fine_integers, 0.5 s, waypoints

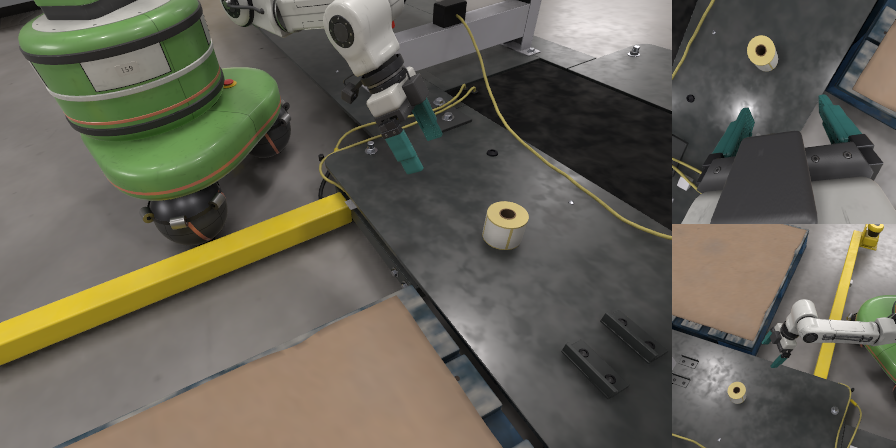R 677 -157 203, 48 -6 -87, -12 -99 1, 94. Camera 773 -711 583, -32 64 -70, 93 35 -11
67742,-15725,20331,30001,-1792,7782,9400

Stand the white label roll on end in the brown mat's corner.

80489,-12534,13524,29301,-2143,9761,9400
